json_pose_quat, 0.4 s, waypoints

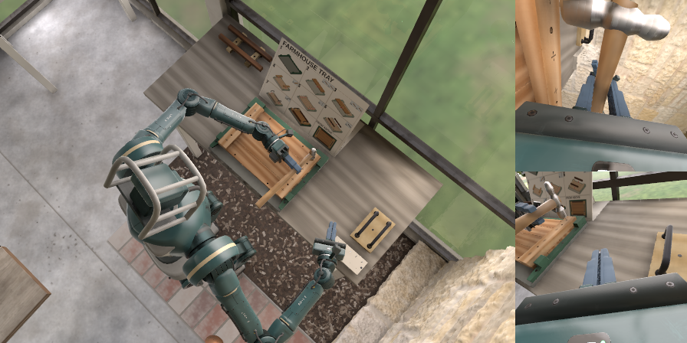R 461 -340 96, 72 61 -33, 65 -76 0, 2. L 490 -96 118, 8 -100 -4, 0 -4 100, 23. Base. Camera 164 -443 1744, 12 26 -96, 80 -60 -6
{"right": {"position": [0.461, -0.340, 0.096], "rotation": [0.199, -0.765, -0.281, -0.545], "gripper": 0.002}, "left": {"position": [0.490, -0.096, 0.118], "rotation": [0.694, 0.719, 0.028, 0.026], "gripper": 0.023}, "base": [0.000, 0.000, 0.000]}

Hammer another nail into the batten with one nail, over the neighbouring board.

{"right": {"position": [0.480, -0.267, 0.097], "rotation": [0.270, -0.719, -0.386, -0.510], "gripper": 0.000}, "left": {"position": [0.491, -0.099, 0.111], "rotation": [0.691, 0.722, 0.031, 0.021], "gripper": 0.001}}
